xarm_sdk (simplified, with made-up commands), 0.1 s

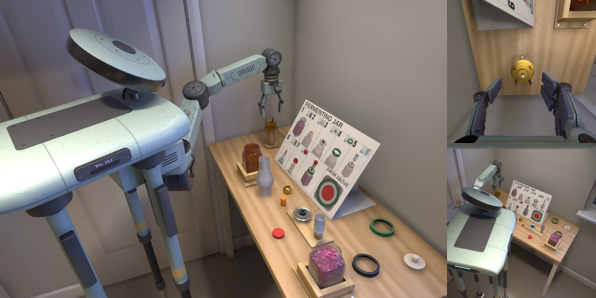R 816 112 184, -1 0 -100, -92 40 1, 75. Base. Camera -134 -778 772, 51 69 -51, 77 -63 -9
arm.set_servo_cartesian([816.4, 111.8, 184.3, 179.6, 0.0, -113.8])
arm.set_gripper_position(530)
base.move(0.0, 0.0, 0.0)

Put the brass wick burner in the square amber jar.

arm.set_servo_cartesian([819.3, 111.3, 182.3, 180.0, 0.4, -112.7])
base.move(-0.1, 0.1, 0.0)
